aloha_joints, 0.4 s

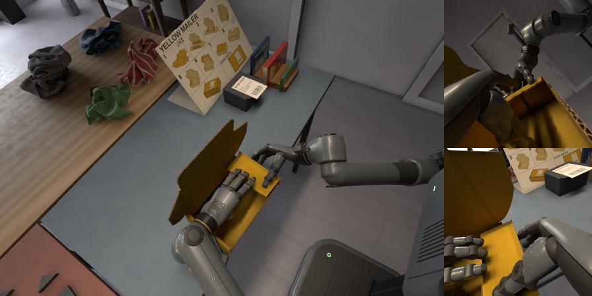R joints -9 17 -37 125 -13 -60 101, 494 -49 66, 35 70 -62, 79 -58 -21, 88, tips 24 -9 123, 28 98 125, 6 92 124, -16 90 121. L joints 19 32 -18 94 110 -73 -78, 507 51 64, 1 -65 -76, 9 76 -64, 96, tips 18 17 120, 30 -110 121, 6 -111 123, -18 -111 119. Torso joints 662. Base. Camera 328 303 794, 36 -42 -83, -84 -53 -10
[0.338, 0.561, -0.318, 1.639, 1.917, -1.271, -1.354, 1.00, 0.018, 0.017, 0.120, 0.030, -0.110, 0.121, 0.006, -0.111, 0.123, -0.018, -0.111, 0.119, -0.165, 0.293, -0.641, 2.177, -0.222, -1.044, 1.760, 0.92, 0.024, -0.009, 0.123, 0.028, 0.098, 0.125, 0.006, 0.092, 0.124, -0.016, 0.090, 0.121, 0.662, 0.000, 0.000, 0.000]

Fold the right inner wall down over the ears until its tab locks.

[0.352, 0.523, -0.330, 1.546, 1.923, -1.297, -1.432, 1.00, 0.017, 0.017, 0.120, 0.030, -0.111, 0.121, 0.006, -0.112, 0.122, -0.019, -0.111, 0.119, -0.161, 0.295, -0.642, 2.158, -0.230, -1.031, 1.757, 0.86, 0.017, -0.004, 0.124, 0.028, 0.097, 0.125, 0.006, 0.093, 0.124, -0.017, 0.091, 0.121, 0.661, 0.000, 0.000, 0.000]
